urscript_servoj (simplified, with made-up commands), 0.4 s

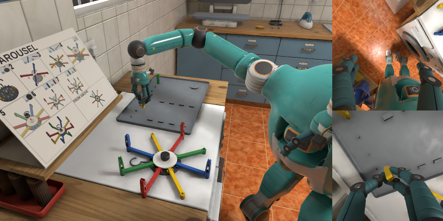R joints 94 109 -71 87 -73 88 71, 440 -558 70, -3 1 -100, -36 93 2, 0, tips 0 -8 144, 12 11 147, -12 -2 142. L joints 118 64 -43 124 -58 112 6, 346 136 206, 0 0 -100, 0 -100 0, 126, tips 0 75 145, 12 -74 147, -12 -74 147. Torso joints 381. Base. Camera 807 272 589, -43 -73 -54, -86 51 -1
right: servoj([1.6343, 1.9045, -1.2344, 1.5190, -1.2752, 1.5401, 1.2418])
right: rq_move(255)
right: set_thumb([0.000, -0.008, 0.144])
right: set_index([0.012, 0.011, 0.147])
right: set_middle([-0.012, -0.002, 0.142])
left: servoj([2.0579, 1.1163, -0.7507, 2.1604, -1.0182, 1.9567, 0.1060])
left: rq_move(0)
left: set_thumb([0.000, 0.075, 0.145])
left: set_index([0.012, -0.074, 0.147])
left: set_middle([-0.012, -0.074, 0.147])
set_torso([0.381])
set_base([0.000, 0.000, 0.0000])

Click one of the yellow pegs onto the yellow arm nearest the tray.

right: servoj([1.8156, 1.7468, -1.2935, 1.6692, -1.2713, 1.6235, 1.2406])
right: set_thumb([0.000, 0.010, 0.133])
right: set_index([0.012, -0.012, 0.136])
right: set_middle([-0.012, -0.009, 0.138])
set_base([0.000, 0.000, -0.0002])
